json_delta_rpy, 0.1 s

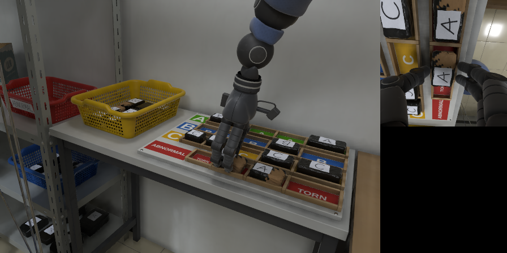R 479 -480 44, -1 12 -99, -99 -13 -1, 55, tips 0 -40 177, 15 39 179, -15 38 178. Base. Camera -124 -772 398, 76 52 -39, 59 -81 5

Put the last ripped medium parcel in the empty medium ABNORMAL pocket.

{"arm": {"position": {"x": 0.2, "y": -1.1, "z": 0.2}, "rotation": {"roll": 0.8, "pitch": 0.1, "yaw": -0.2}, "grip": 0.37}}
